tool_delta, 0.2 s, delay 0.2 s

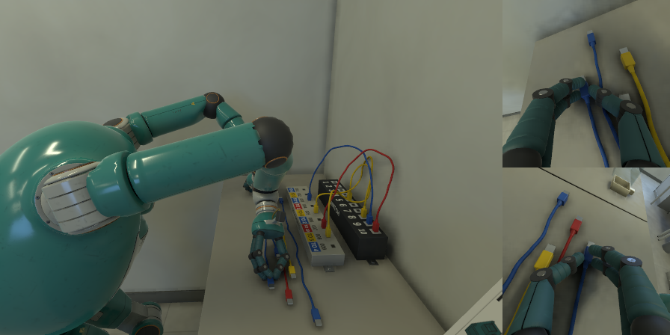R 42 460 544, 3 61 -79, -89 -34 -30, 8, tips 0 -12 146, 12 11 146, -12 14 147. L 11 460 1042, -10 63 77, 94 32 -13, 7, tips 0 12 146, 12 -10 147, -12 -14 148. Base. Camera 479, 0 33 94, 100 1 0

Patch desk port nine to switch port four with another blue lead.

R497499502500500500492t500505498i500493498m500493497 L497500503500500500493t500476486i500520490m500523490
